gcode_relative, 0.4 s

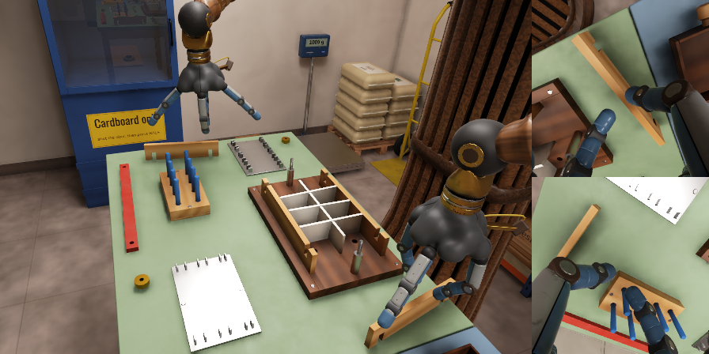R 611 -284 997, -5 2 -100, 25 97 0, 24, tips 0 -22 179, 146 0 157, 0 22 179, -146 0 157. L 353 366 941, 0 -1 -100, -36 93 -1, 24, tips 0 22 178, 146 0 157, 0 -22 178, -144 0 159. Base. Camera 829 722 1475, -32 -78 -53, -94 35 5

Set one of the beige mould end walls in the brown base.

T1 G91 G1 X30.3 Y-72.3 Z-29.8 A-0.5 B-1.7 C-3.1 S23.7
T2 G91 G1 X0.0 Y-0.3 Z0.1 A0.0 B0.0 C0.0 S23.6
